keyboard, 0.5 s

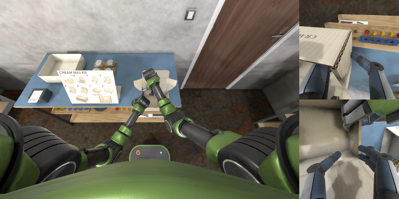R -22 793 477, -39 92 -1, -92 -39 -4, 41, tips 0 -28 146, 12 30 147, -12 29 147. L -67 870 411, 21 91 35, -98 18 10, 4, tips 0 10 143, 12 -11 145, -12 -10 145. Base. Head 0 62. Camera 1695, 0 88 47, 100 0 0

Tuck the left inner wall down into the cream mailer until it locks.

R> d47 r39 s20 i4 e5 j3 x2 index 0 -4 0 middle 0 -3 0 L> r1 w15 x4
